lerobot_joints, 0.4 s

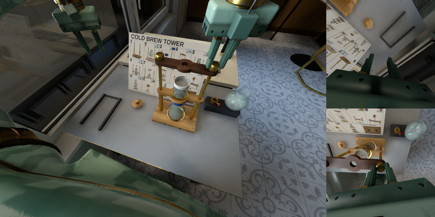R joints 137 10 -101 85 -92 108 -164, 488 -3 332, -1 0 -100, 35 -94 0, 25. L joints 125 73 -93 99 149 -134 -66, 478 432 283, 0 0 -100, -60 80 0, 38. Torso joints 210. Base. Head 22 57. Camera 189 27 510, 51 21 -84, 38 -92 0
{"right_j1.pos": 136.5, "right_j2.pos": 10.3, "right_j3.pos": -100.5, "right_j4.pos": 85.1, "right_j5.pos": -92.4, "right_j6.pos": 108.3, "right_j7.pos": -163.7, "right_grip.pos": 22, "left_j1.pos": 125.3, "left_j2.pos": 73.0, "left_j3.pos": -93.1, "left_j4.pos": 99.1, "left_j5.pos": 148.9, "left_j6.pos": -134.3, "left_j7.pos": -65.9, "left_grip.pos": 35, "t1.pos": 210.1, "forward.pos": 0.0, "left.pos": 0.0, "turn_left.pos": 0.0, "pan.pos": 22.4, "tilt.pos": 56.6}

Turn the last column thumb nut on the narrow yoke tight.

{"right_j1.pos": 136.1, "right_j2.pos": 10.5, "right_j3.pos": -100.0, "right_j4.pos": 85.0, "right_j5.pos": -93.0, "right_j6.pos": 108.7, "right_j7.pos": -120.6, "right_grip.pos": 0, "left_j1.pos": 125.3, "left_j2.pos": 73.0, "left_j3.pos": -93.1, "left_j4.pos": 99.1, "left_j5.pos": 148.9, "left_j6.pos": -134.3, "left_j7.pos": -65.9, "left_grip.pos": 35, "t1.pos": 210.1, "forward.pos": 0.0, "left.pos": 0.0, "turn_left.pos": 0.0, "pan.pos": 22.4, "tilt.pos": 56.6}
